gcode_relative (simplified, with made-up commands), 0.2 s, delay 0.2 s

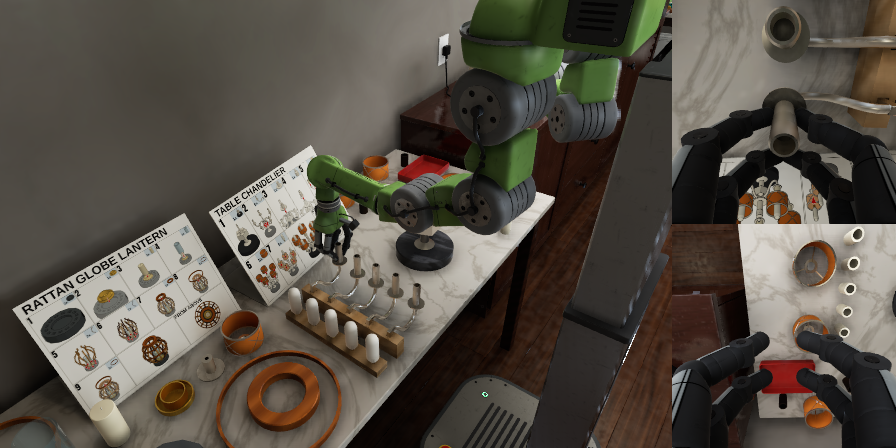R 393 -509 328, 0 0 -100, 0 100 0, 22, tips 18 -19 147, 18 19 147, -18 19 147, -18 -19 147. L 527 132 102, 0 0 -100, 0 100 0, 13, tips 18 14 146, 18 -15 146, -18 -5 145, -18 5 145. Base. Camera -187 847 923, 57 -58 -58, -75 -65 -8

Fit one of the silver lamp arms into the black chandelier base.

T1 G91 G1 X0.0 Y0.0 Z0.0 A0.0 B0.0 C0.0 S21.9
T2 G91 G1 X5.5 Y-18.6 Z20.1 A0.0 B-0.2 C4.0 S0.0
